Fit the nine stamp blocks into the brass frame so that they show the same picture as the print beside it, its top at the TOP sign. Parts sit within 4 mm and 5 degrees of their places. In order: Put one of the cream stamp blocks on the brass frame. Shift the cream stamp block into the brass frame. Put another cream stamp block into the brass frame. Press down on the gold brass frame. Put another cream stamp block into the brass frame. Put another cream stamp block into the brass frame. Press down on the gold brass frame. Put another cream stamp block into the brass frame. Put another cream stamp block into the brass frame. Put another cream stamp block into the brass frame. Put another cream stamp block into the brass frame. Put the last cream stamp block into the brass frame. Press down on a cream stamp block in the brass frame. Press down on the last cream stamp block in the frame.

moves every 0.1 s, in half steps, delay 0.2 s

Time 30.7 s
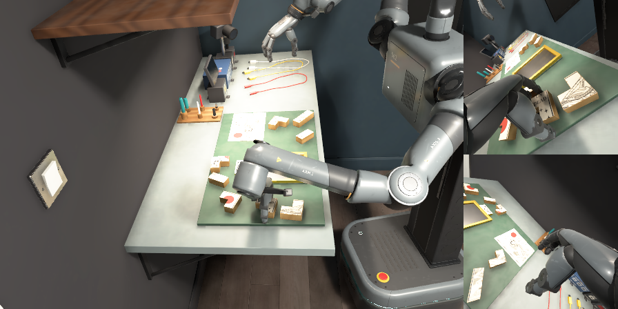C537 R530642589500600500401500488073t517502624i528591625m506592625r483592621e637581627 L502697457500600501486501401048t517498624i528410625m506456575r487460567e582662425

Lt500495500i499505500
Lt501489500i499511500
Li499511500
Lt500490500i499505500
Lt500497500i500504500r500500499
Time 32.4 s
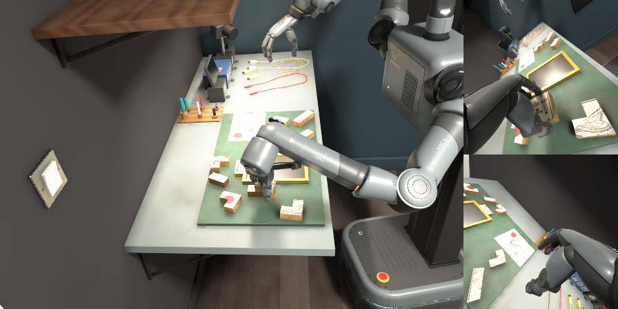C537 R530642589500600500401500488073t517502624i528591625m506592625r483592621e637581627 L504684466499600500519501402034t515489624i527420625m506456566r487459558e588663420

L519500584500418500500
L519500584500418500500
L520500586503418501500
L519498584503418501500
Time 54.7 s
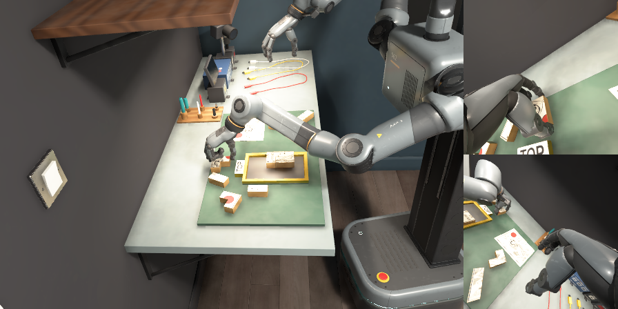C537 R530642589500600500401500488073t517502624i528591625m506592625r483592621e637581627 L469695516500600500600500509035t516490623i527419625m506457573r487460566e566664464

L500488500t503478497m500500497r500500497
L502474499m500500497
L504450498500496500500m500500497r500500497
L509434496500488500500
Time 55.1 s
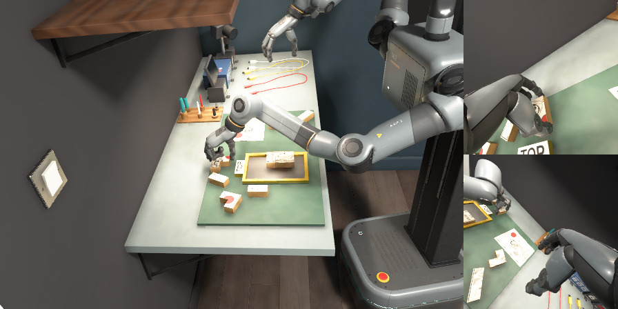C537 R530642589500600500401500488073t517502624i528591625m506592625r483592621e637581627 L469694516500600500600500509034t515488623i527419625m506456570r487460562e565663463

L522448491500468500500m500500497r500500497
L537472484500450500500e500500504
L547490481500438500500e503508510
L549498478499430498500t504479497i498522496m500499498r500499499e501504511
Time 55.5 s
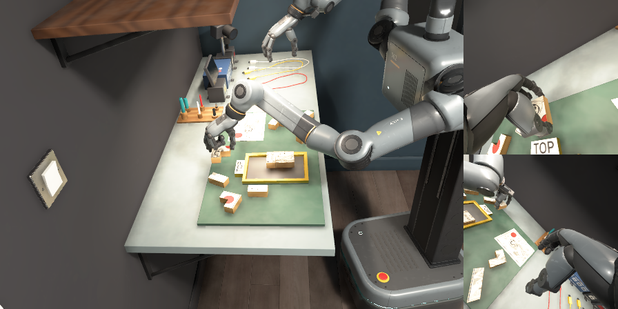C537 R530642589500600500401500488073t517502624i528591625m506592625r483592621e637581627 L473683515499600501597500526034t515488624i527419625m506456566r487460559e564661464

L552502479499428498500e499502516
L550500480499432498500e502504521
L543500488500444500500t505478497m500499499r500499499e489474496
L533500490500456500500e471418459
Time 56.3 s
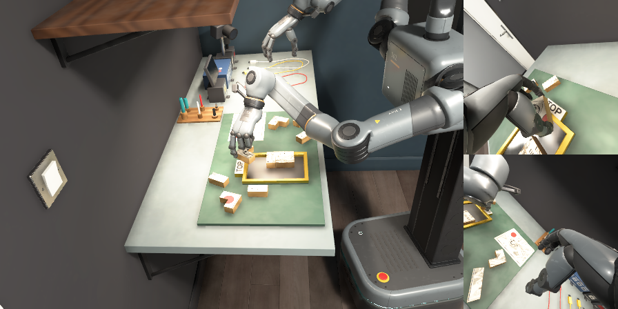C537 R530642589500600500401500488073t517502624i528591625m506592625r483592621e637581627 L491682507498600501544500590035t517488624i527419625m506455563r487458557e560644459

L541506480499444498500e496432502
L530510485499458498500e500462504
L516516492501476497500e499478507
L505516497e500486504
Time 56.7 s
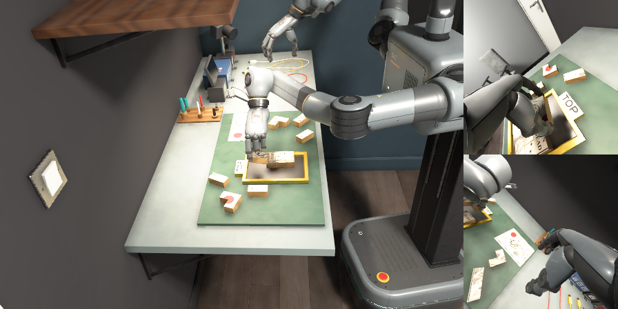C537 R530642589500600500401500488073t517502624i528591625m506592625r483592621e637581627 L499683503497600500504500600035t517488624i527419625m506455563r487458557e558628459

L502510499500498500500e498492505
Le499492503
Le501486502
L500500500
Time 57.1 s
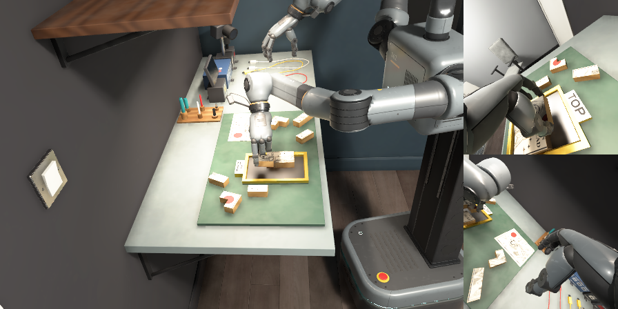C537 R530642589500600500401500488073t517502624i528591625m506592625r483592621e637580627 L500686503498600500497500600035t517488624i527419625m506455563r487458557e558626459

hold
hold
hold
L502502499499500498500e500490504
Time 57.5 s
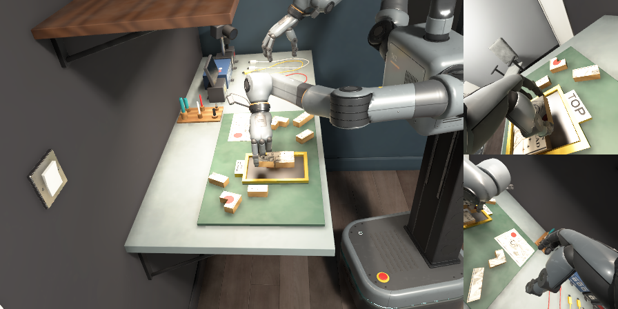C537 R530642589500600500401500488073t517502624i528591625m506592625r483592621e637581627 L500686503498600500497500600035t517488624i527419625m506455563r487458557e558625460

L500506500498496496500e498490514
L498506501498494496500e500492513
L500510500e500494509
L500510500500498500500e499494507
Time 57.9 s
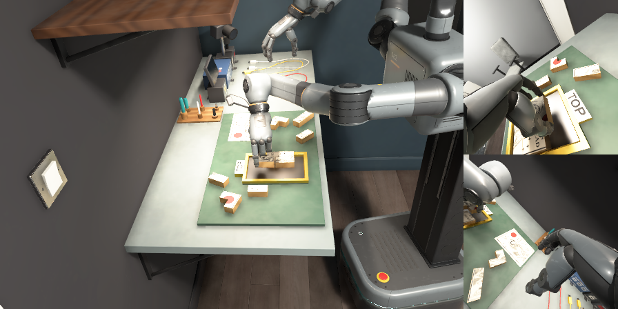C537 R530642589500600500401500488073t517502624i528591625m506592625r483592621e637581627 L500687503500600499494501600035t517488624i527419625m506455563r487458557e558623462

L500510500e502492504
L502508499e500492504
L504508503e502490504
L504508503e502490504
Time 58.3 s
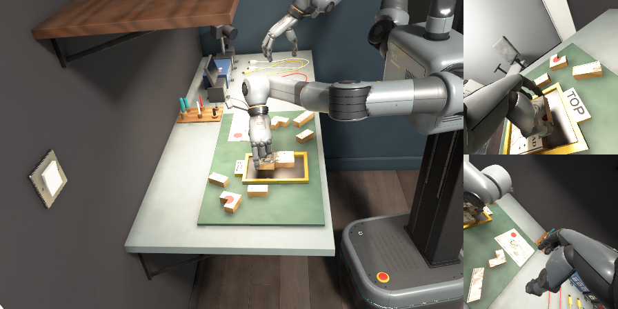C537 R530642589500600500401500488073t517502624i528591625m506592625r483592621e637580627 L500689503499600499493501600035t517488624i527419625m506455563r487458557e558622463

L504508503e501490506
L504510503e500492509
L501510502e500492509
L500510500e501494506
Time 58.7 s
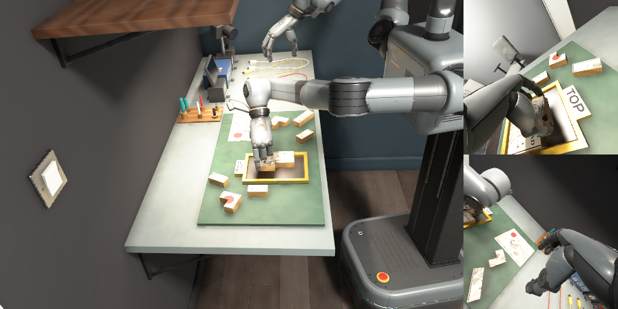C537 R530642589500600500401500488073t517502624i528591625m506592625r483592621e637581627 L501691503499600499494501600035t517488624i527419625m506455563r487458557e558620465

L500508500e500498504
L500508500e499504503
L500506500e500502500
L502506499
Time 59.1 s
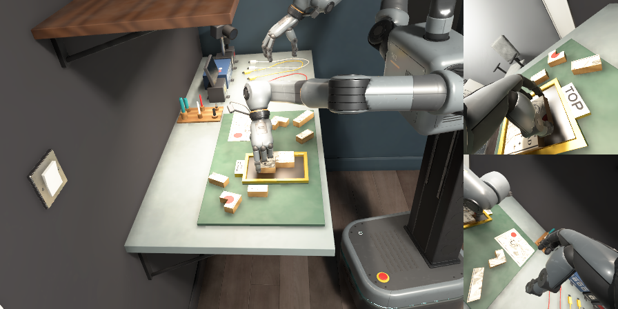C537 R530642589500600500401500488073t517502624i528591625m506592625r483592621e637581627 L501693503500600499493501600035t517488624i527419625m506455563r487458557e558619466

hold
L500502500
Lt502478497r500499500
hold
Lt502485498i499516498
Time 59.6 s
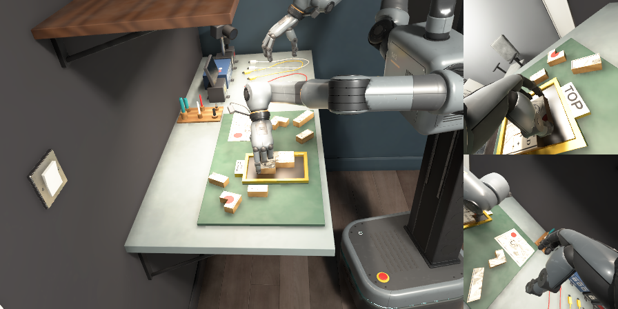C537 R530642589500600500401500488073t517502624i528591625m506592625r483592621e637581627 L501694503499600500493500600035t517488624i527419625m506455563r487458557e558620466

Lt501496500i500505500r500501500
L502500499t500501500i500499500r500501500
Lt500501500i500499500
L500500500t500501500i500498500
L500500500500498500500t500502500i500498500
L500498500t501506500i501494500m500501502r500501502
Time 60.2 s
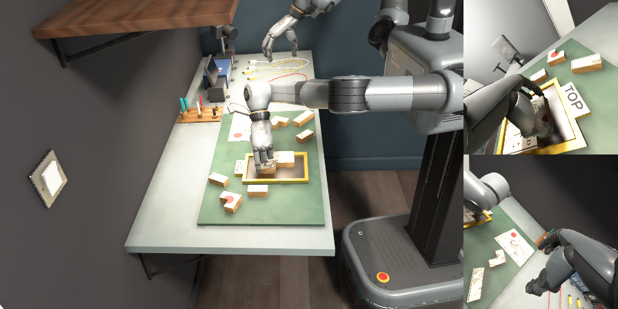C537 R530642589500600500401500488073t517502624i528591625m506592625r483592621e637581627 L501694503500600500494500600038t517491624i527417625m506455563r487458557e558620466

L500496500t501508500i501493500m500501506r500501505
L500492500t500506500m500502507r500502506
L500484500m500501507r500501506e503486501
L499474498500502500500m500500506r500500505e504470504
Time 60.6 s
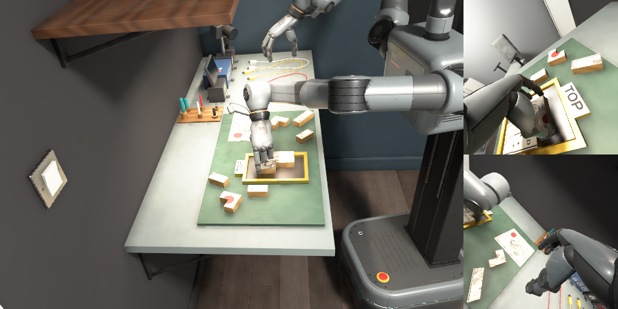C537 R530642589500600500401500488073t517502624i528591625m506592625r483592621e637581627 L501693503500600500493500600047t517497624i527411625m506456567r487459560e558619466

L495458494500510500500e509458496
L490450485500522500500r500500502e511456481
L483464470502544499500
L472486458502562499500
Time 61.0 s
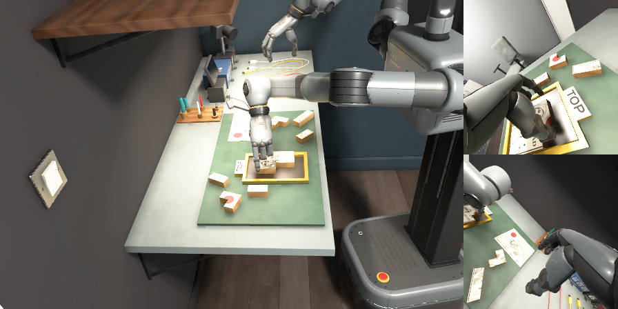C537 R530642589500600500401500488073t517502624i528591625m506592625r483592621e637581627 L500686503499600500498500600049t517499624i528409625m506456574r487459566e560611464

L469498451502570499500
L469500451502574499500
L470500453501576502500
L468500453501576502500
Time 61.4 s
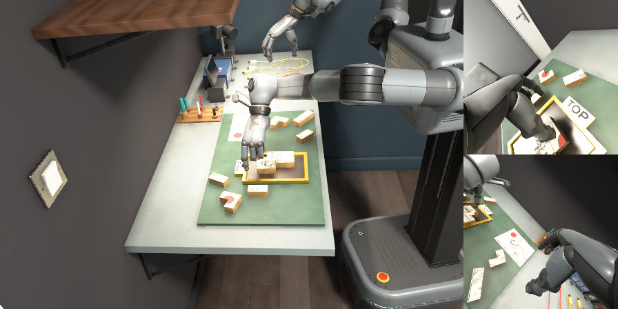C537 R530642589500600500401500488073t517502624i528591625m506592625r483592621e637581627 L494683493500600500544500590049t517499624i528409625m506456574r487460566e564607449

L469502451503574501500
L469502451503574501500
L466502450503574501500e540504437
L466500450503574501500e536504451
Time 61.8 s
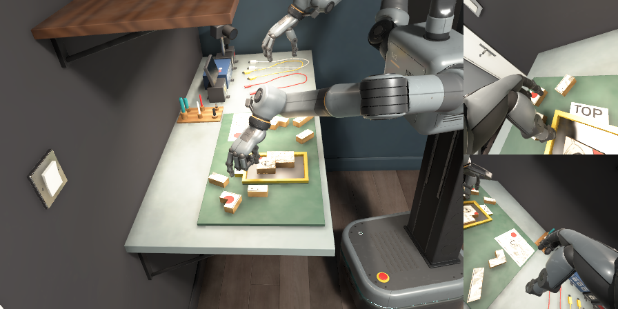C537 R530642589500600500401500488073t517502624i528591625m506592625r483592621e637581627 L488683483501600500585499552049t517499624i528409625m506456574r487460566e572608432

L466500450503574501500e530508461
L468502453503572501500e520512472
L471512461503560501500e508516485
L479522470501546502500e499520494
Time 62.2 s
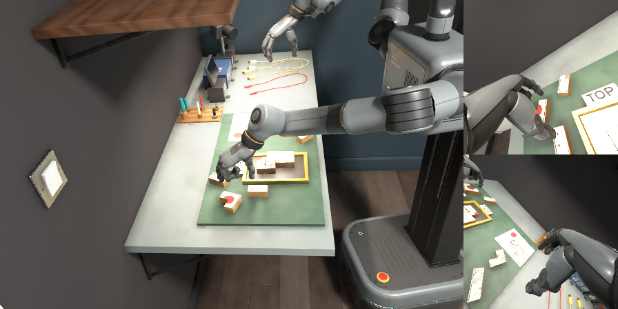C537 R530642589500600500401500488073t517502624i528591625m506592625r483592621e637581627 L481683472501600500600499498049t517499624i528409625m506456574r487460566e579609424

L489526483501526502500e496514500
L497522495500510500500
L499514498
L500506500
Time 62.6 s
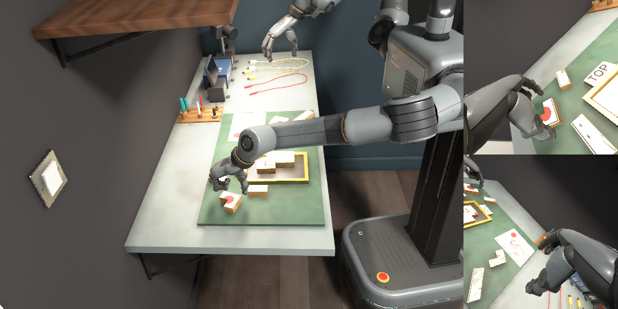C537 R530642589500600500401500488073t517502624i528591625m506592625r483592621e637581627 L477688467500600501595500470049t517499624i528409625m506456574r487460566e578613423

hold
hold
hold
L499506498
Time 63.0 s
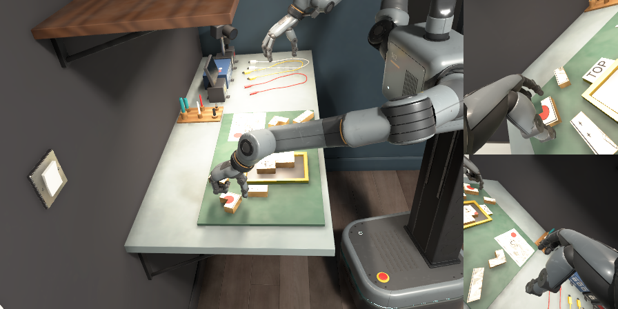C537 R530642589500600500401500488073t517502624i528591625m506592625r483592621e637581627 L477689467501600500595499469049t517499624i528409625m506456574r487460566e578613423

L498514496499498503500
L498520496
L499522498
L497518499
L498514501
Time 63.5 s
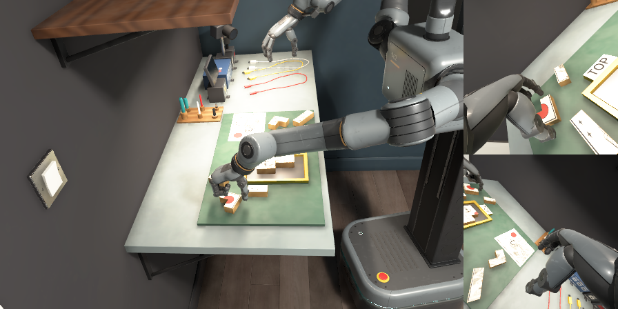C537 R530642589500600500401500488073t517502624i528591625m506592625r483592621e637581627 L476692466500600500595500470049t517499624i528409625m506456574r487460566e577615423

L500506500
hold
hold
hold
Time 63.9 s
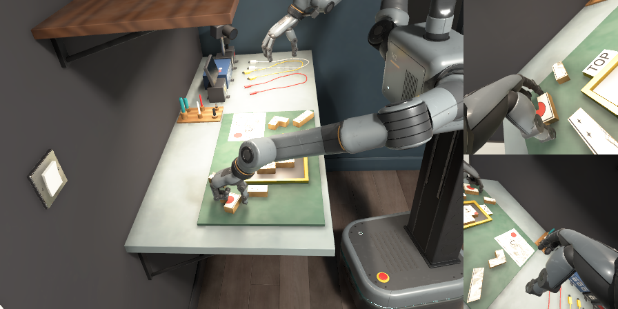C537 R530642589500600500401500488073t517502624i528591625m506592625r483592621e637581627 L476695466500600500595500470049t517499624i528409625m506456574r487460566e577616424

Lt500495500i500505500
Lt500489500i499511500
Lt500488500i499512500
Lt500494500i500505500
Lt500496500i500504500
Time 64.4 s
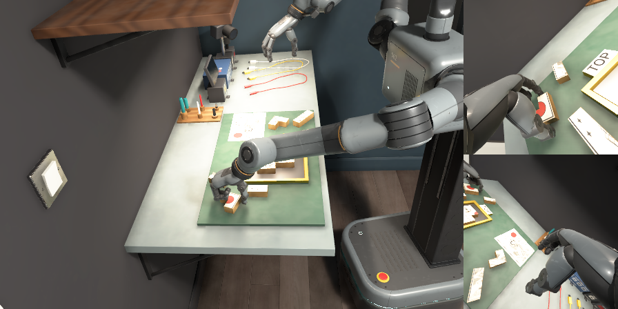C537 R530642589500600500401500488073t517502624i528591625m506592625r483592621e637581627 L476695466500600500595500470039t517492624i527416625m506456574r487460566e577616424

Lt501488499i499512498m500500497r500500497
Lt501480498i498520497
Lm500500497r500500497
L500494500t502478497i498522496m500500497r500500497
L500482500t504478497m500500497r500500497
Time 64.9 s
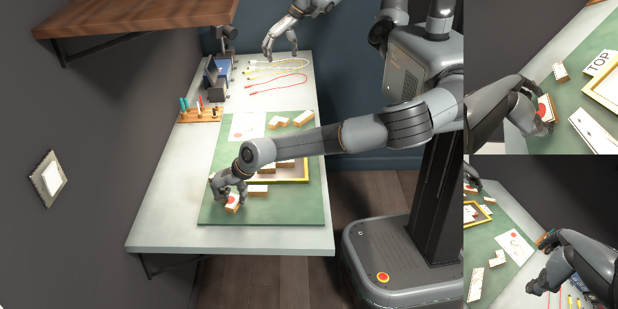C537 R530642589500600500401500488073t517502624i528591625m506592625r483592621e637581627 L476695466500600500595500470034t515489624i527419625m506456572r487460564e577616424

L502462504500496500500m500500497r500500497
L504440507500492500500m500500497r500500497
L510440520500478500500
L517460538500456500500m500500497r500499498e500466513
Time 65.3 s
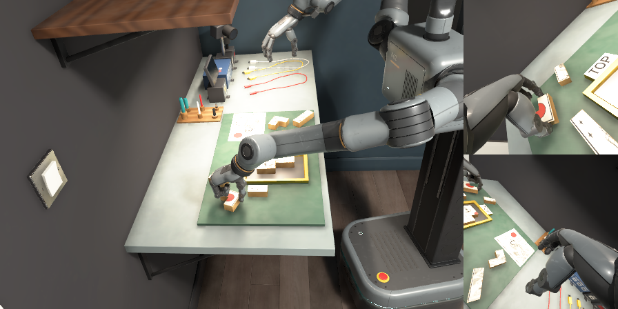C537 R530642589500600500401500488073t517502624i528591625m506592625r483592621e637581627 L476689467500600500596500472034t515489624i527420625m506456568r487460560e578613423

L524482553499438498500
L526494561500428500500
L528500564500424500500t504478497m500499498r500499499
L528500564502424499500e458492563
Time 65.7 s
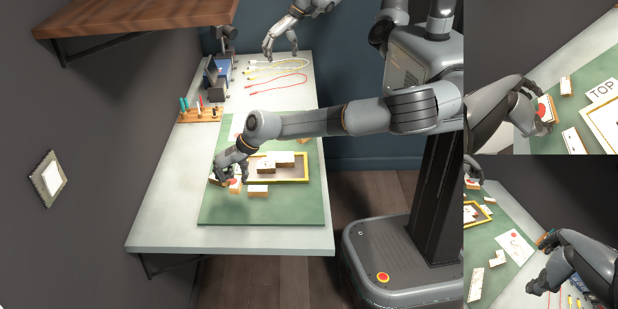C537 R530642589500600500401500488073t517502624i528591625m506592625r483592621e637581627 L481681475500600500600500508034t515489624i527420625m506456565r487459558e576608428

L528500564502424499500e457492575
L530500565500424500500e456498587
L530500565499424498500e460504591
L528498566499424498500e463512597
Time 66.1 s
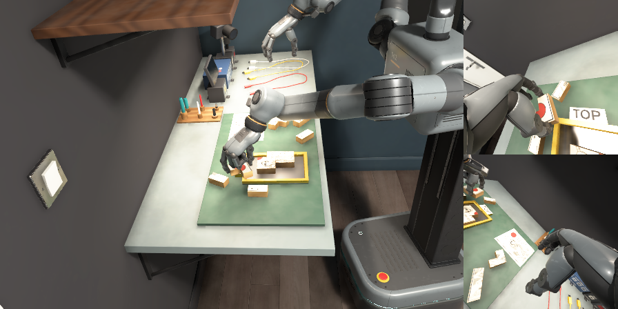C537 R530642589500600500401500488073t517502624i528591625m506592625r483592621e637581627 L486682489499600501579500561035t516489624i527420625m506455564r487458557e567607443

L530502565499424498500e468520598
L530502565500424500500e477526597
L527504558500432500500e484528589
L524510548499444498500e492524578
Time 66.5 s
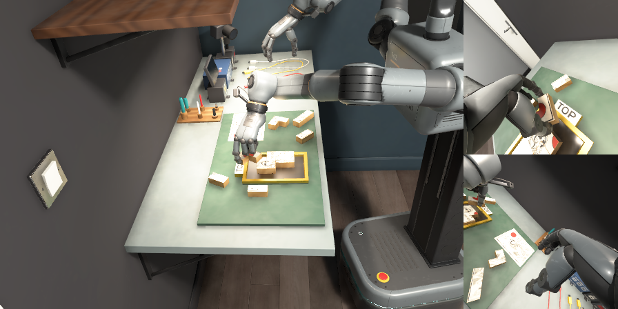C537 R530642589500600500401500488073t517502624i528591625m506592625r483592621e637580627 L493682503498600501534500594035t516489624i527420625m506455563r487458557e560610463

L516514532499462498500e498514559
L507514514500482500500t505478497r500499499e501502533
L502512504e501500511
L500506500e501500502
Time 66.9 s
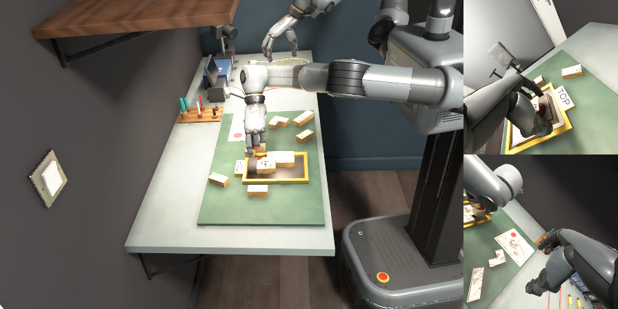C537 R530642589500600500401500488073t517502624i528591625m506592625r483592621e637581627 L497684513498600499497501600035t516489624i527420625m506455563r487458557e559613476

L499504498e501498502
hold
hold
hold
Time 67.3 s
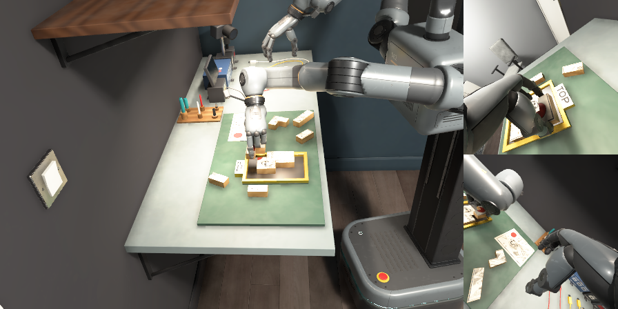C537 R530642589500600500401500488073t517502624i528591625m506592625r483592621e637581627 L497685513497600500497500600035t517489624i527420625m506455563r486457556e559613477

hold
hold
L502502499502498499500
L503506496501498497500
L502508495
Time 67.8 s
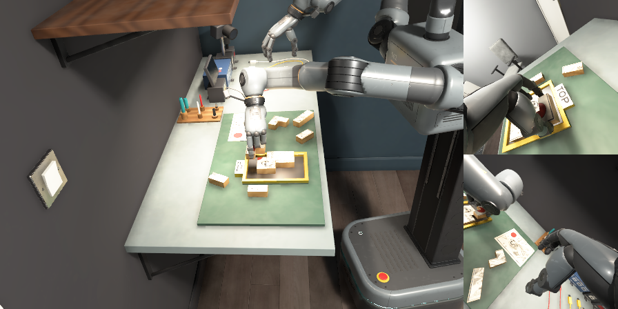C537 R530642589500600500401500488073t517502624i528591625m506592625r483592621e637581627 L497685513498600500496500600035t517489624i527420625m506455563r486457556e559613477

L501510497499498498500
L502510499
L501510502
L502510499
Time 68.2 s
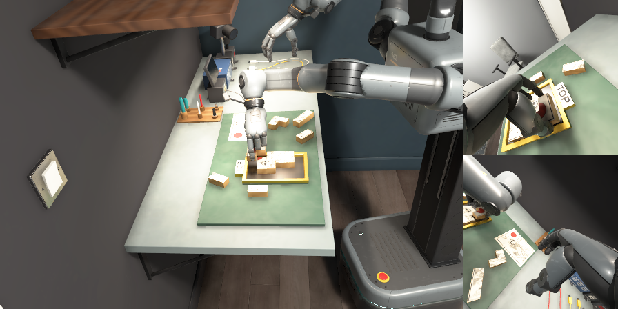C537 R530642589500600500401500488073t517502624i528591625m506592625r483592621e637581627 L497688512499600500495500600035t517489624i527420625m506455563r486457556e559615477

L502510495
L504508494
L502508495
L501510497
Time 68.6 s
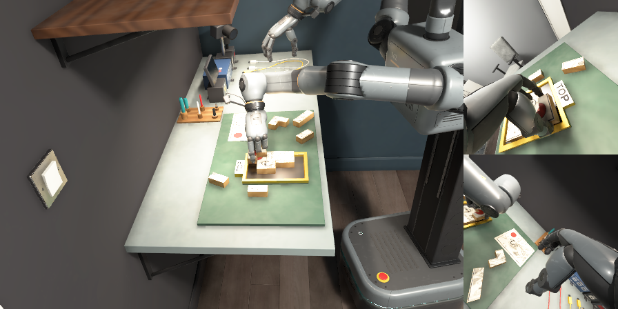C537 R530642589500600500401500488073t517502624i528591625m506592625r483592621e637581627 L498690511499600500495500600035t517489624i527420625m506455563r486457556e559616476

L500510500
L500510500
L500510500
L500508500
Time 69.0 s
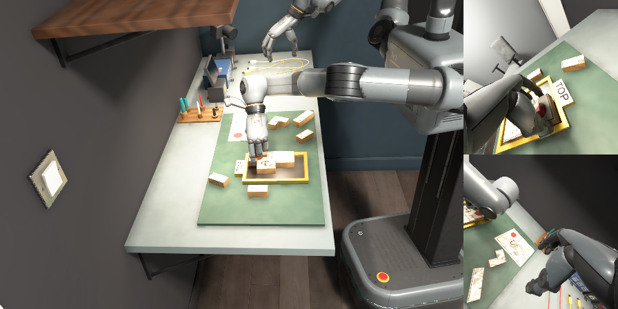C537 R530642589500600500401500488073t517502624i528591625m506592625r483592621e637581627 L498692511499600500495500600035t517489624i527420625m506455563r486457556e558617476

L500506500
L500504500
hold
hold
